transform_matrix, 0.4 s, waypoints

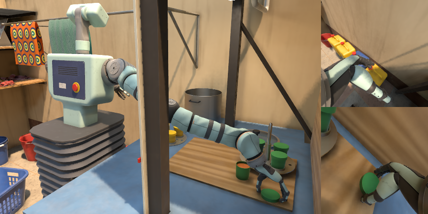R 29 -877 781, 0 0 -100, -11 -99 0, 66, tips 13 3 104, 18 86 105, 3 77 105. L 435 80 929, 44 -57 -70, -47 -81 36, 81, tips 13 10 103, 18 -89 104, 3 -90 105. Base. Camera -728 -906 1298, 82 50 -29, 52 -86 -2
right matrix: 0.994 -0.107 0.001 0.029 -0.107 -0.994 0.005 -0.877 0.001 -0.005 -1.000 0.781; gripper: 0.066; thumb: 0.013 0.003 0.104; index: 0.018 0.086 0.105; middle: 0.003 0.077 0.105
left matrix: 0.765 -0.468 0.442 0.435 -0.167 -0.807 -0.566 0.080 0.622 0.360 -0.696 0.929; gripper: 0.081; thumb: 0.013 0.010 0.103; index: 0.018 -0.089 0.104; middle: 0.003 -0.090 0.105
base: 0.000 0.000 0.000

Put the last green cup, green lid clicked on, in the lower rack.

right matrix: 0.994 -0.108 -0.001 0.030 -0.108 -0.994 0.001 -0.877 -0.001 -0.001 -1.000 0.783; gripper: 0.058; thumb: 0.013 0.008 0.104; index: 0.018 0.085 0.106; middle: 0.003 0.073 0.105
left matrix: 0.765 -0.468 0.442 0.435 -0.167 -0.807 -0.567 0.080 0.622 0.360 -0.695 0.929
